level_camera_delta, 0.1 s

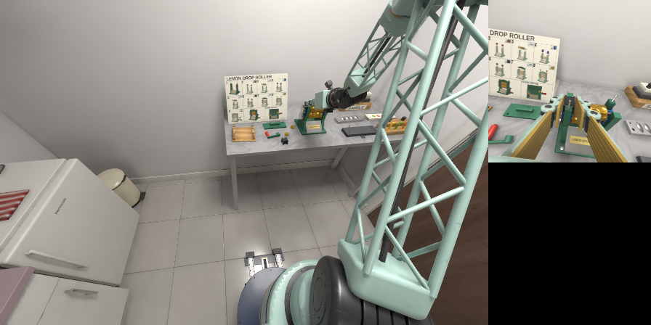R 395 551 931, -11 58 81, 99 0 13, 29. Base. Camera 742, 0 76 65, 100 0 0

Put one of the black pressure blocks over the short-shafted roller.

R500501500499500500513 B500500500
